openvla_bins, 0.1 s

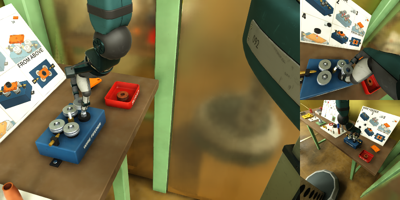R -184 3 673, -16 85 51, -57 -50 65, 22, tips 17 22 125, 16 72 125, 6 45 63. Base. Camera 523, 0 -79 -61

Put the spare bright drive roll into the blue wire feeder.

128 131 130 130 127 127 16 128 128 128 128 128 128 128 128 128 128 128 128
